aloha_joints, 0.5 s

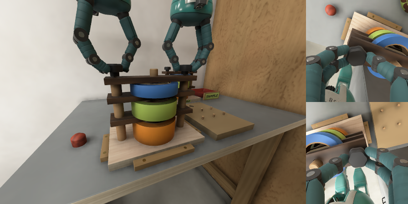R joints 108 83 -67 123 -72 93 -6, 402 -225 1013, 1 1 -100, -30 -96 -1, 25, tips 0 -22 146, 12 21 146, -12 20 147. L joints 126 35 -78 96 -72 87 12, 415 -57 1012, 0 -3 -100, 24 -97 3, 25, tips 0 22 145, 12 -20 146, -12 -20 146. Torso joints 428. Base. Head -25 18. Camera 187 -39 1006, 86 -39 -32, -42 -91 0
[2.194, 0.611, -1.362, 1.675, -1.253, 1.519, 0.211, 0.20, 0.000, 0.022, 0.145, 0.012, -0.020, 0.146, -0.012, -0.020, 0.146, 1.889, 1.451, -1.170, 2.155, -1.254, 1.619, -0.110, 0.20, 0.000, -0.022, 0.146, 0.012, 0.021, 0.146, -0.012, 0.020, 0.147, 0.428, 0.000, 0.000, 0.000, -0.428, 0.323]

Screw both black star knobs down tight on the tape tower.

[2.101, 0.588, -1.251, 1.685, -1.334, 1.606, -0.930, 0.08, 0.000, 0.008, 0.140, 0.012, -0.009, 0.142, -0.012, -0.011, 0.143, 1.933, 1.463, -1.242, 2.154, -1.253, 1.589, 1.042, 0.08, 0.000, -0.005, 0.139, 0.012, 0.010, 0.143, -0.012, 0.009, 0.143, 0.430, 0.000, 0.000, 0.000, -0.429, 0.323]
